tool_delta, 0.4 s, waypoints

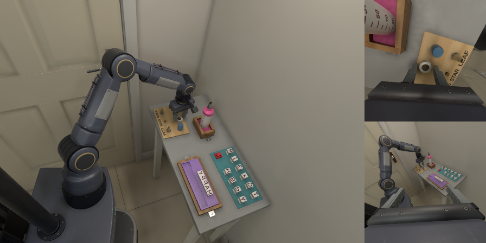R 33 549 64, 15 46 88, 96 14 -23, 110. L 92 910 735, -1 100 0, -86 -1 -50, 42. Base. Camera 944, 9 79 61, 99 -11 0

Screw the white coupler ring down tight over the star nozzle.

R500500500500500500500 L501500512500500500500 B500500500
